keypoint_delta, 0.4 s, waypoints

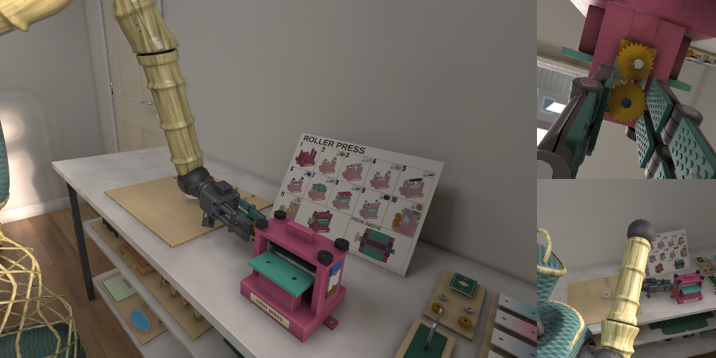R -17 326 567, 72 18 -67, 68 1 74, 29. Base. Camera 442, 2 35 94, 100 -7 0

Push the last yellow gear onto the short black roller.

R511501489509498511490498490
